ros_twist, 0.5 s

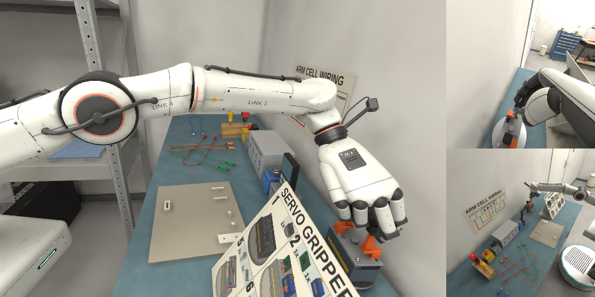R 883 194 188, 42 3 -91, 12 -99 2, 11, tips 21 50 176, 33 82 178, 9 82 177, -14 61 80, -31 59 72. Base. Camera 582 -182 518, -7 90 -44, 100 9 4

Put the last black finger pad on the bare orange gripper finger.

twist: {linear: {x: 0.002, y: -0.001, z: -0.010}, angular: {x: 0.02, y: 0.01, z: -0.02}}
gripper: {position: 0.000}
thumb: {thumb_x: 0.000, thumb_y: 0.000, thumb_z: 0.000}
index: {index_x: 0.000, index_y: 0.000, index_z: 0.000}
middle: {middle_x: 0.000, middle_y: 0.000, middle_z: 0.000}
ring: {ring_x: 0.000, ring_y: 0.000, ring_z: 0.000}
little: {little_x: 0.000, little_y: 0.000, little_z: 0.000}
cmd_vel: {linear: {x: 0.000, y: 0.000}, angular: {z: 0.000}}
